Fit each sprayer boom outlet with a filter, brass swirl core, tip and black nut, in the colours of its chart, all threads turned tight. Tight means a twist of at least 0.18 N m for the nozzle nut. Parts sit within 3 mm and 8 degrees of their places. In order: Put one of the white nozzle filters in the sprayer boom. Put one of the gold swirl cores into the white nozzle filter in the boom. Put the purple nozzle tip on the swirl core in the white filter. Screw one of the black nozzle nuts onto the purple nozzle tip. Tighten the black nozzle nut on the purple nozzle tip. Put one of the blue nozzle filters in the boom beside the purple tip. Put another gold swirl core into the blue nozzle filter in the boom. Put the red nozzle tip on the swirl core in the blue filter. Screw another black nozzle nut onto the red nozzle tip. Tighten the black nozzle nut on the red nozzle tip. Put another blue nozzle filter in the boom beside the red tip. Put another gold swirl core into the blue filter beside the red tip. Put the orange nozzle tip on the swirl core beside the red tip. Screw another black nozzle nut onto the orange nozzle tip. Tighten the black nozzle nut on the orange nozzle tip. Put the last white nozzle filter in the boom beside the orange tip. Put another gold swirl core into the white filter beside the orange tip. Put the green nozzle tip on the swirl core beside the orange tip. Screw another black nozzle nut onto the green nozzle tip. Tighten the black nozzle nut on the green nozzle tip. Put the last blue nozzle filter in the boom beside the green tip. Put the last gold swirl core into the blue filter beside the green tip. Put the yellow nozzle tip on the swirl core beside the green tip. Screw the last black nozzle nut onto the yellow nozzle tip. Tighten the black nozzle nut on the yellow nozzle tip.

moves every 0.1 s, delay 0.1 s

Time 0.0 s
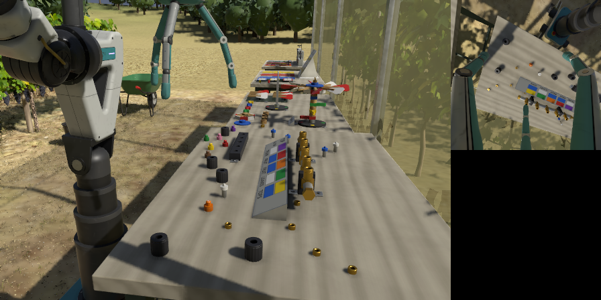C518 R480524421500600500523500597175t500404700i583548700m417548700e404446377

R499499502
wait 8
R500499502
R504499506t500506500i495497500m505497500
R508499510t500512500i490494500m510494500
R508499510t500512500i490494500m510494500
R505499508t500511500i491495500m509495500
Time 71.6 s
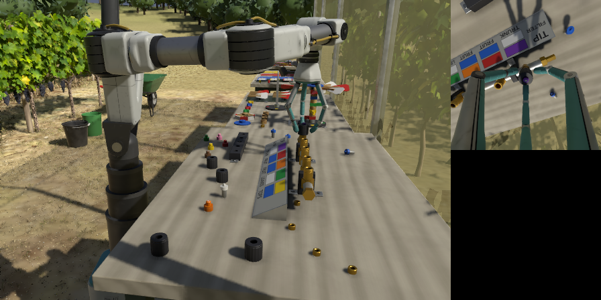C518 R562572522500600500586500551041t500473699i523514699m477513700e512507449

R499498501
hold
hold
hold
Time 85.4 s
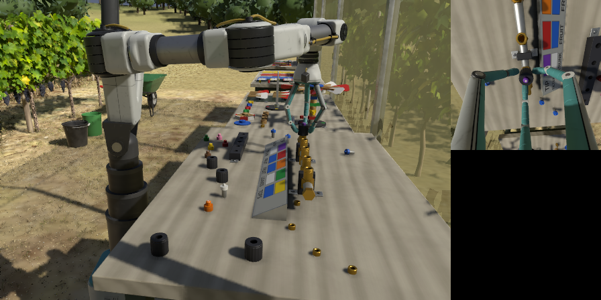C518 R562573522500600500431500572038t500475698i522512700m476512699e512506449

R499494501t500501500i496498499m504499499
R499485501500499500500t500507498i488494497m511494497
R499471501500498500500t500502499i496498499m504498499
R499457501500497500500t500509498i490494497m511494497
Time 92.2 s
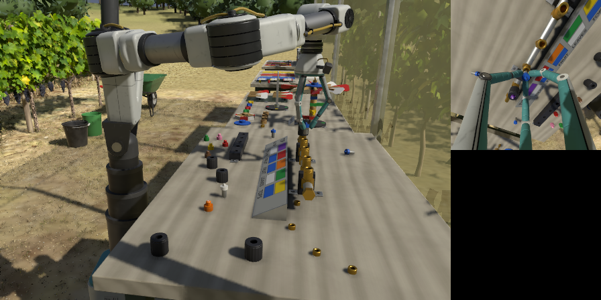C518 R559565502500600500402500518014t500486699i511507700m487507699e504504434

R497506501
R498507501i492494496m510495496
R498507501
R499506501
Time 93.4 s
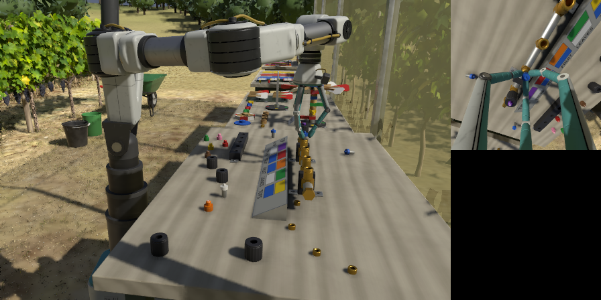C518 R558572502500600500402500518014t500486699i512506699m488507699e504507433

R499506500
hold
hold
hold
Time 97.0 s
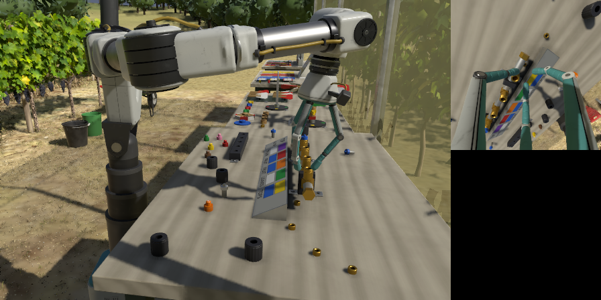C518 R544570438487599502402487516033t500477699i520511699m480512699e471509403

hold
Rt500483500i497499500m503498500
Rt500474503
Rt500474502
Rt500473500
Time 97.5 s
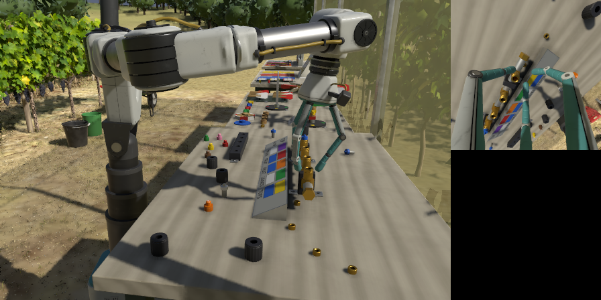C518 R544571438487599502402487516041t500461700i518511699m482510699e471509403

Rt500473498
Rt500473497
Rt500473495
Rt500473493
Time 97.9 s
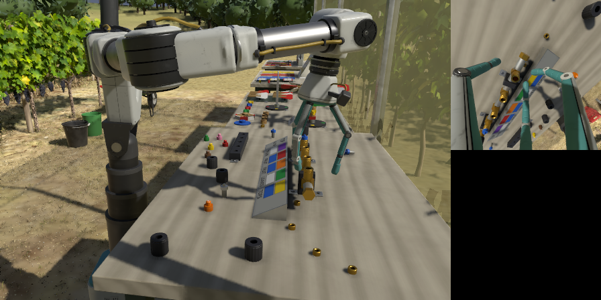C518 R544571438487599502402487516063t500426700i517510699m483510699e471509403

Rt500474492
Rt500481494
Rt500486495
Rt500489496
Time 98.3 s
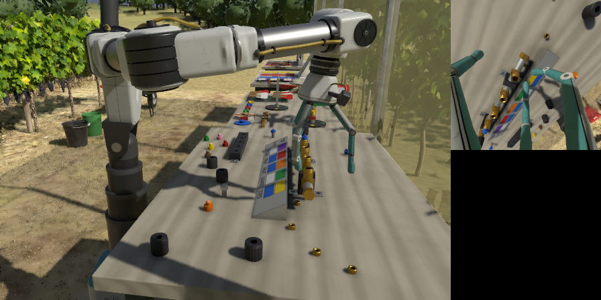C518 R544571438487599502402487516083t500396692i517510699m483510699e471509403

Rt500490496
Rt500491497
R498500501t500499500
R498502501t500499500
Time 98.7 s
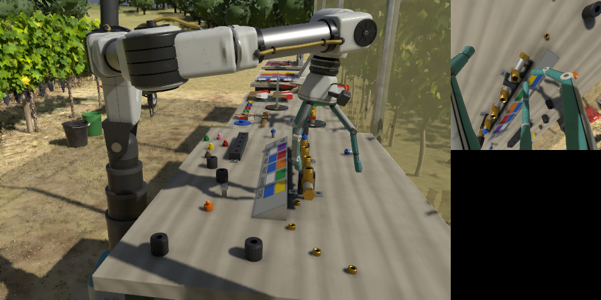C518 R544571438487599502402487516094t500380686i517510699m483510699e471509403

R499504501t500498499
R499506501t500498499
R499506501t500498499
R499506501t500498499
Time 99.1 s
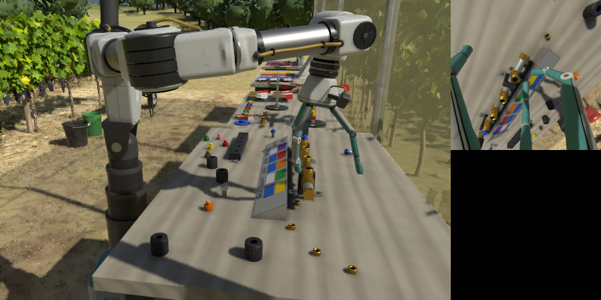C518 R544572438487599502402487516095t500378685i517510699m483510699e471509403

R499506501
R499506501
R499506501t500499499
R499506501t500499500
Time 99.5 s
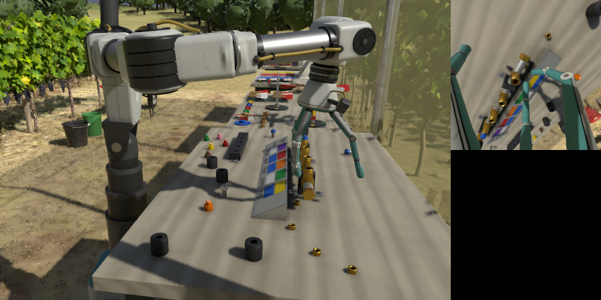C518 R544575438487599502402487516096t500376684i517510699m483510699e471510403

R499507501
R498507501
R498506501t500498499
R499506501t500497498
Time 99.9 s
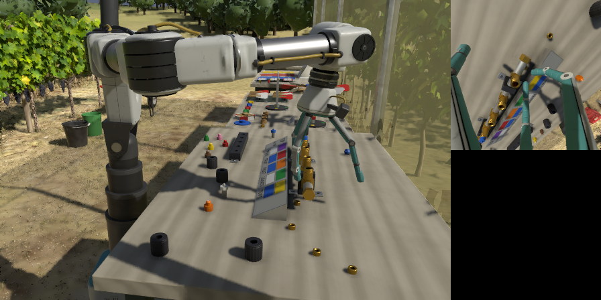C518 R544577438487599502402487516097t500375684i517510699m483510699e471511402

R499506501
R499506501t500498499
R499506501
R499506501t500499500
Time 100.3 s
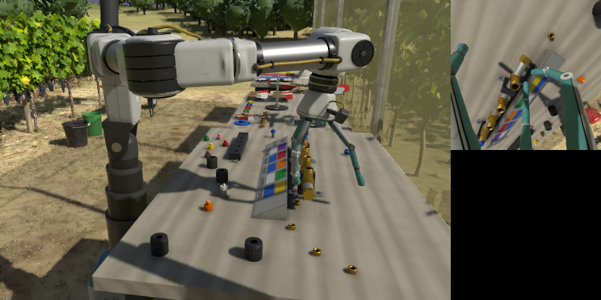C518 R544580438487599502402487516099t500372682i517510699m483510699e470512402

R499506501t500498499
R499506501t500498499
R499506501t500497498
R499506501
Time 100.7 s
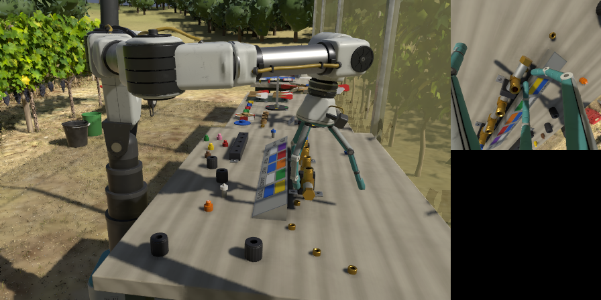C518 R544582438487599502402487516100t500370682i517510699m483510699e470513402

R499506501t500498498
R499506501
R499506502t500499500
R499507502t500501501
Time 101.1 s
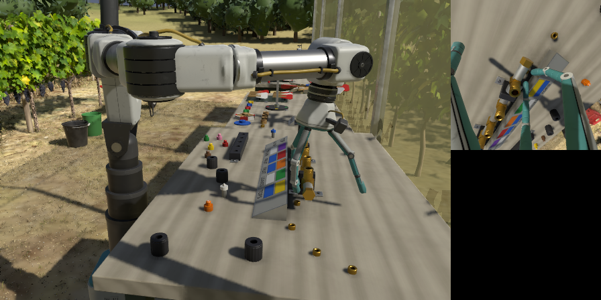C518 R544585438487599502402487516102t500367680i517510699m483510699e470513402

R499507501t500501501
R499506501t500498499
R499506501t500498499
R499506501t500498499
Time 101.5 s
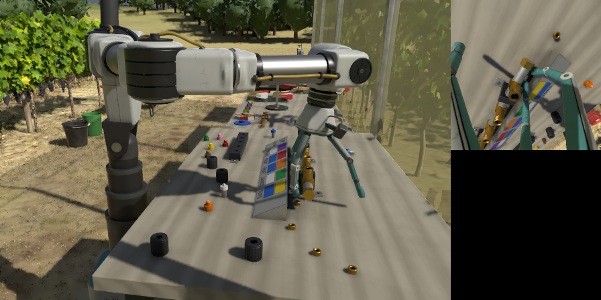C518 R544587438487599502402487516102t500367680i517510699m483510699e470514402

R499506501t500497498
R499506501
R499506501
R499506501
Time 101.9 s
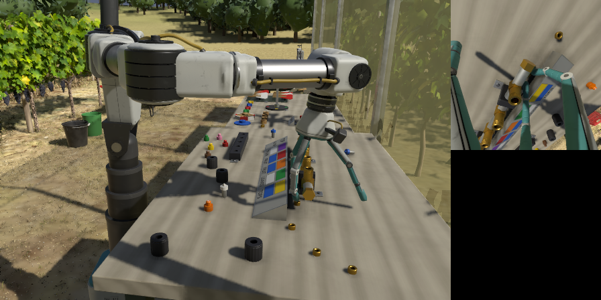C518 R544590438487599502402487516105t500363678i517510699m483510699e470515402

R499506501
R499506501
R499506501
hold
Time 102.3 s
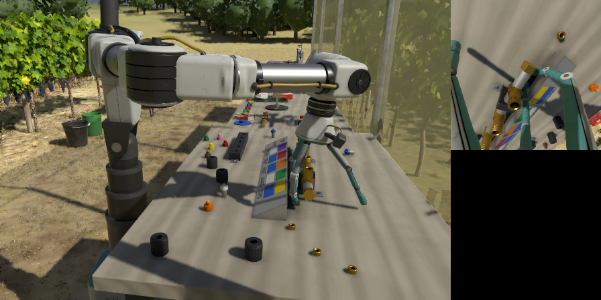C518 R544592438487599502402487516105t500363677i517510699m483510699e470516402

hold
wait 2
Ri498498501m502499501
hold
hold
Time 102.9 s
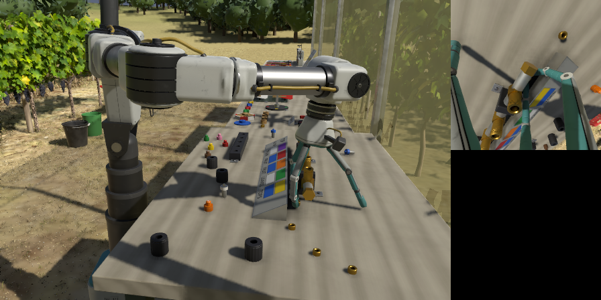C518 R544594438487599502402487516105t500363677i517510699m483510700e470516402

Ri498499501m502499501
Ri497499501m503498501
Ri497498500m503498500
Ri496498499m504497499
Ri496497499m505497499
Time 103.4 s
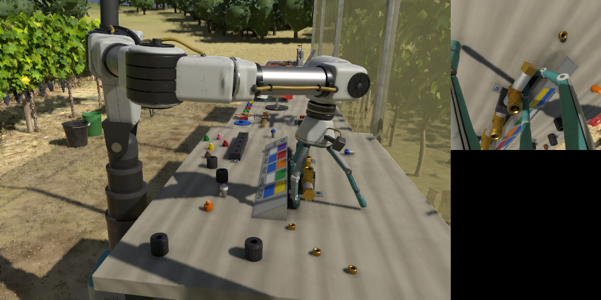C518 R544594438487599502402487516099t500363677i513508701m487508701e470516402

Ri495498499
Rm506499499
Ri494500499m507499498
Ri493500499m508500498
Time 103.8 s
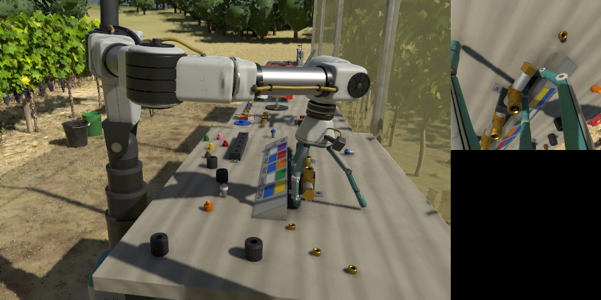C518 R544594438487599502402487516097t500363677i512506701m488506701e470516402

Ri493501499
Ri492500498m508500498
R499497502
R499495502
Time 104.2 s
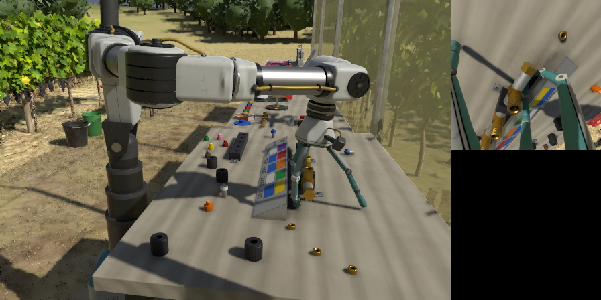C518 R544593438487599502402487516097t500363677i512507701m489506701e470516402

R499493502
R499491501
R499491501
R499491501
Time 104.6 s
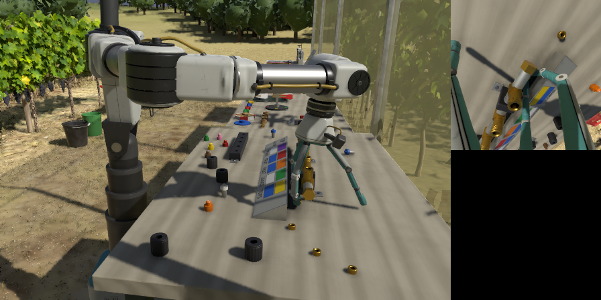C518 R544592438487599502402487516097t500363677i512507701m489507701e470516402

R499491501
R499490501
R499490501
R498491501
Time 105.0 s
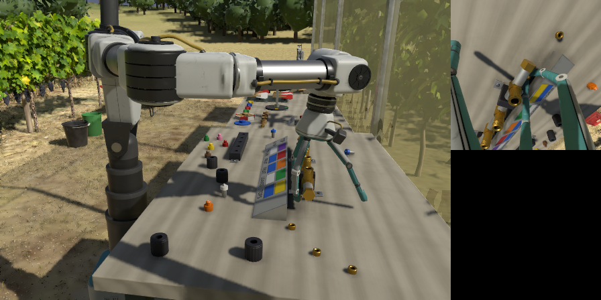C518 R544590438487599502402487516097t500363677i512507701m489507701e470515402

R498491501
R499491501
R499491501e500495500
R499491501
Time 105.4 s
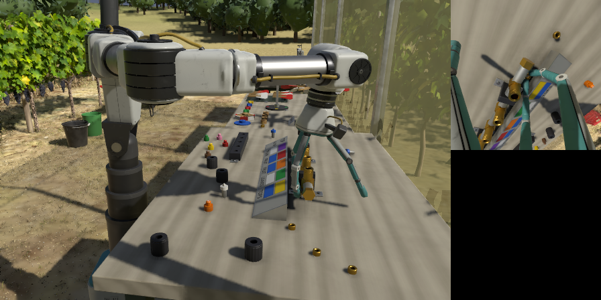C518 R544587438487599502402487516097t500363677i512507701m489507701e470514402

R499491501500499500500
R499491501
R499491501
R499491501
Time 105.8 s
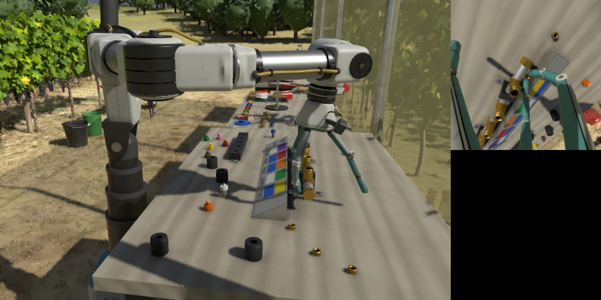C518 R544585438487599502402487516097t500363677i512507701m489507701e470513402

R499491501
R499491501
R499491501
R499491501
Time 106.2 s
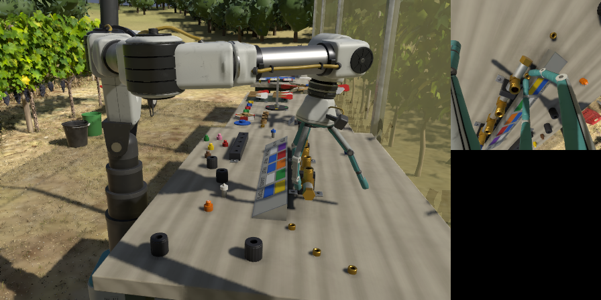C518 R544582438487599502402487516097t500363677i512507701m489507701e470512402

R499490501
R499491501
hold
hold
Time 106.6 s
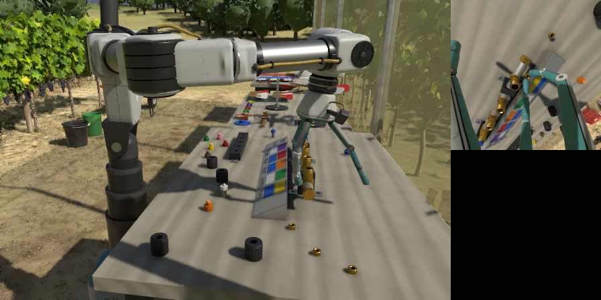C518 R544580438487599502402487516097t500363677i512507701m489507701e470511402

hold
hold
R499490501
R499480500
R500471493
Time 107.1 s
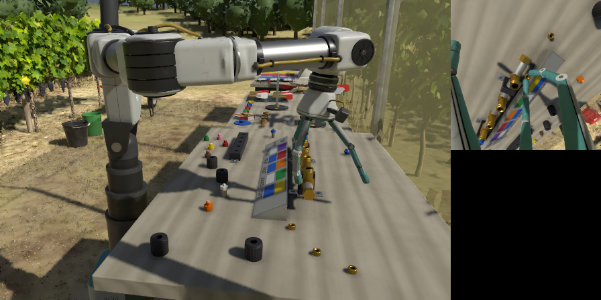C518 R544579438487599502402487516097t500363677i512507701m489507701e470511402

R501469484
R503481468
R505496455
R506514449
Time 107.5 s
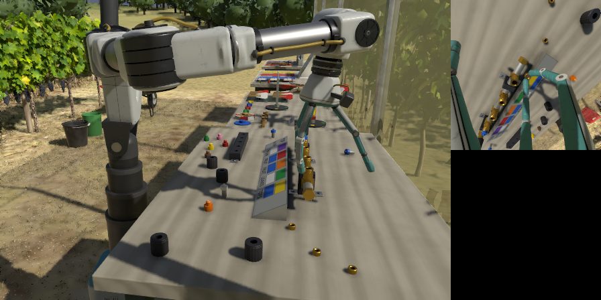C518 R545570433487599502402487515097t500363677i512507701m489507701e470509402

R506528451
R505540460
R503546470
R501544481
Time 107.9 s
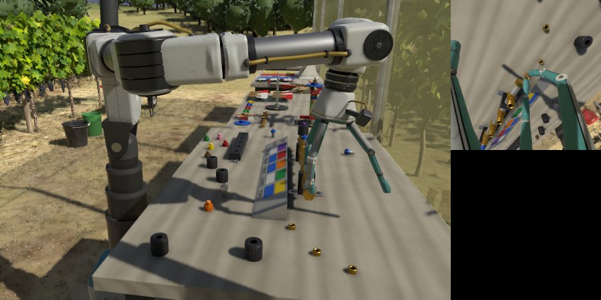C518 R547578417487599503402487516097t500363677i512507701m489507701e468511401

R500537490
R499525497
R499515500
R499508501
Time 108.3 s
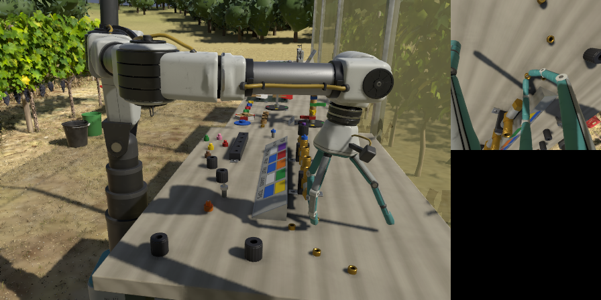C518 R547591412487599502402487516097t500363677i512507701m489507701e468515401

hold
R499501502
hold
hold
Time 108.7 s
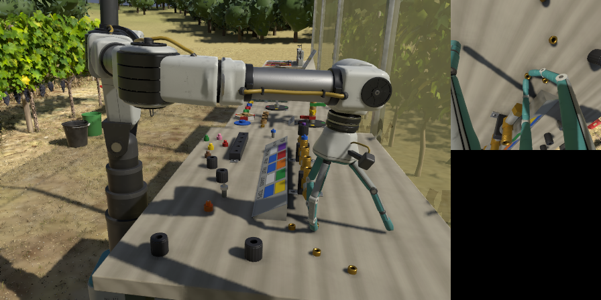C518 R547593412487599502402487516097t500363677i512507701m489507701e468516401

hold
Ri503502500m497502500
Ri502501499m498501499
Ri502501499m498501499
Ri503502500m497502500
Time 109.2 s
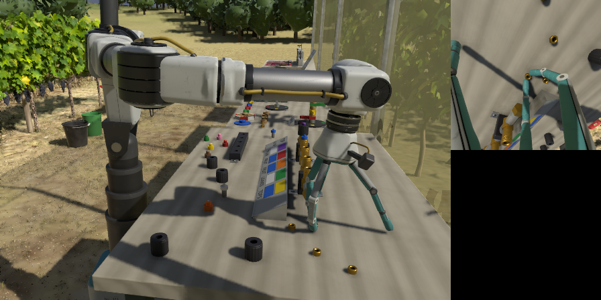C518 R548593412487599502402487516099t500363677i513508701m488507701e468516401

Ri504502500m496502500
hold
Ri502501499m497501499
Ri502501499m497501499
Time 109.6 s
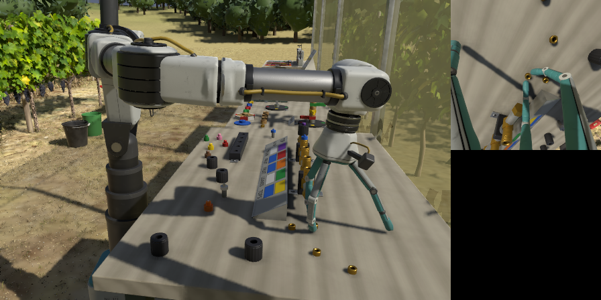C518 R548593412487599502402487516105t500363677i517510701m484510700e468516401

Rm498501500
hold
hold
R499488501500501500500
R499479501e500492500
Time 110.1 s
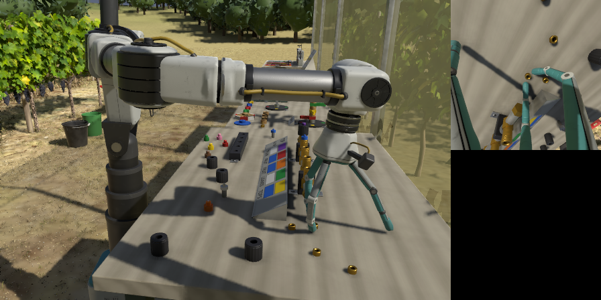C518 R548593412487599502402487516108t500363677i519511700m481511700e468516401

R499478501
hold
hold
hold
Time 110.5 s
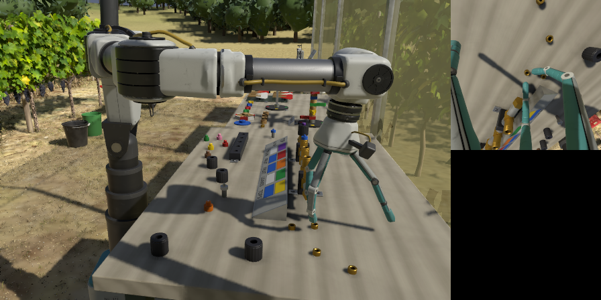C518 R547588412487599502402487516108t500363677i519511700m481511700e467513401

hold
Rt500506505
hold
Rt500506505
Rt500506505
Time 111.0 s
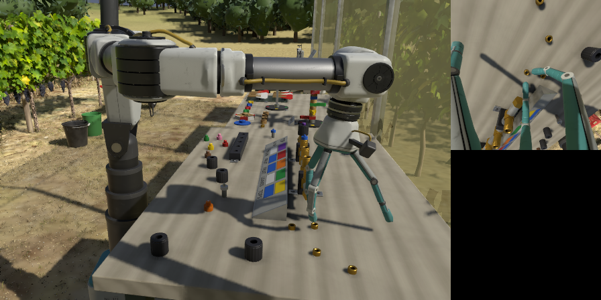C518 R547588412487599502402487516105t500367681i519511700m481511700e468513401

Rt500506505
Rt500506504
Rt500507504
Rt500507504
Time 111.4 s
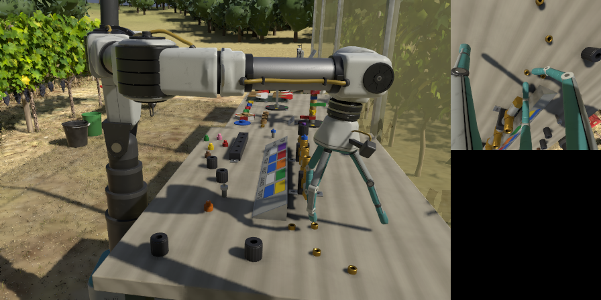C518 R548588412487599502402487516100t500374687i519511700m481511700e468513401

Rt500507504
Rt500507504
Rt500507504
Rt500507504
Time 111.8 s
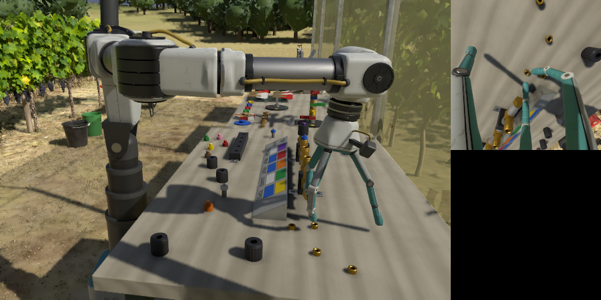C518 R548588412487599502402487516094t500383692i519511700m481511700e468513401

Rt500507504
Rt500507504
Rt500498499
Rt500498499
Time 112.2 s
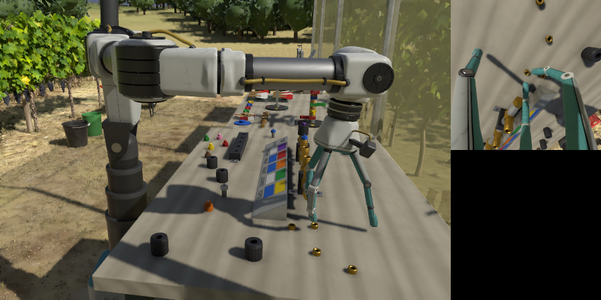C518 R548588412487599502402487516089t500391697i519511700m481511700e468513401

Rt500498499
Rt500504502
Rt500507503
Rt500507503
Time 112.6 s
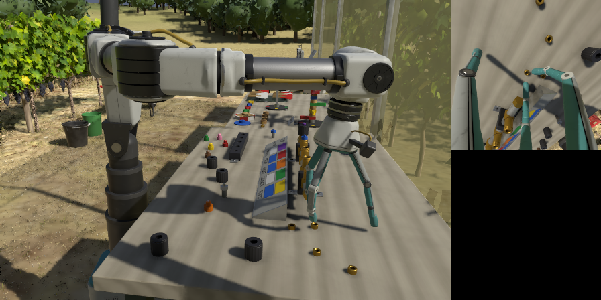C518 R548588412487599502402487516089t500391697i519511700m481511700e468513401

Rt500507503
Rt500507503
Rt500507503
Rt500507503
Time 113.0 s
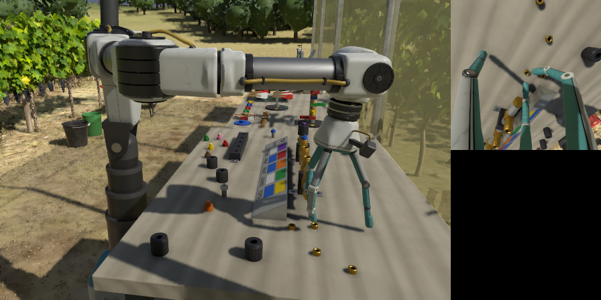C518 R548588412487599502402487516083t500401701i519511700m481511700e468513401

Rt500507503
Rt500507503
Rt500507503
Rt500507502
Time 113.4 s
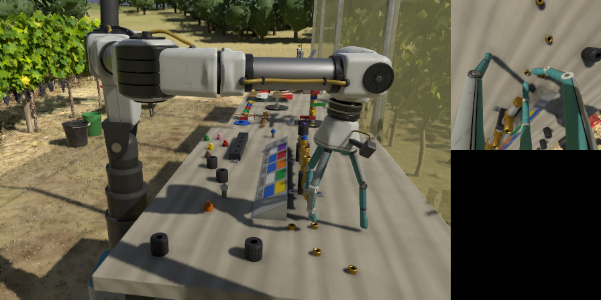C518 R548588412487599502402487516076t500410705i519511700m481511700e468513401

Rt500498499
Rt500498499
Rt500498499
Rt500498499
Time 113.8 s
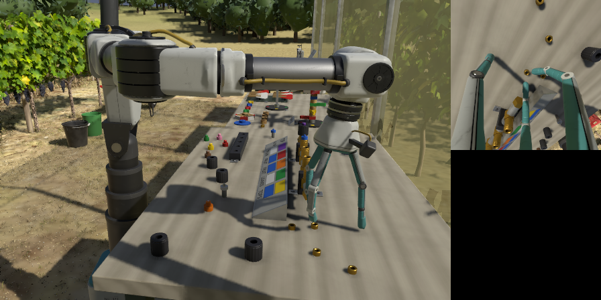C518 R548588412487599502402487516075t500412705i519511700m481511700e468513401

Rt500500499
Rt500507502
Rt500507502
Rt500507502
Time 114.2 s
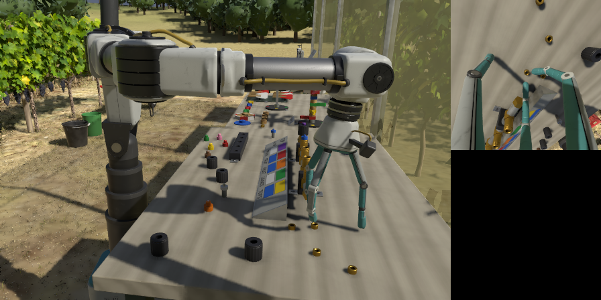C518 R548588412487599502402487516072t500416706i519511700m481511700e468513401

Rt500507502
Rt500507502
Rt500508502
Rt500507501
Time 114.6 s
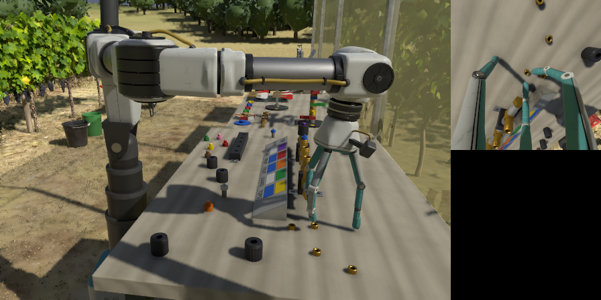C518 R548588412487599502402487516067t500424708i519511700m481511700e468513401

hold
Rt500504501
Rt500504501
Rt500498499
